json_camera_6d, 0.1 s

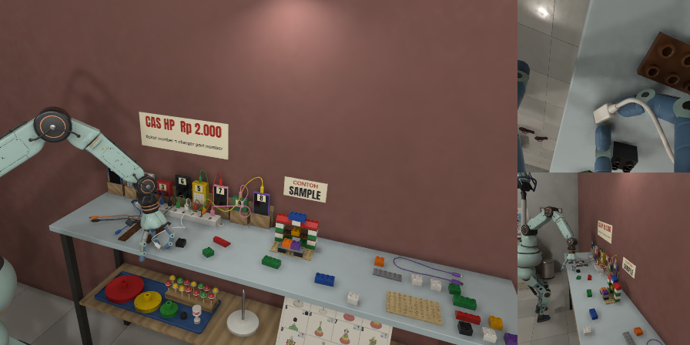R -374 283 1398, 14 95 26, 49 -30 82, 77, tips 0 -88 144, 20 12 132, -25 13 140. Base. Camera 829, 4 -92 -39
{"arm": {"position": [-0.374, 0.283, 1.398], "rotation": [-0.858, -0.017, 0.513, 0.494, -0.297, 0.817], "gripper": 0.077, "thumb": [0.000, -0.088, 0.144], "index": [0.020, 0.012, 0.132], "middle": [-0.025, 0.013, 0.140]}, "base": [0.000, 0.000, 0.000]}

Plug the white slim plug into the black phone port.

{"arm": {"position": [-0.375, 0.286, 1.399], "rotation": [-0.858, -0.016, 0.513, 0.494, -0.292, 0.819], "gripper": 0.087, "thumb": [0.000, -0.090, 0.144], "index": [0.032, 0.009, 0.136], "middle": [-0.028, 0.016, 0.143]}, "base": [0.000, 0.000, 0.000]}
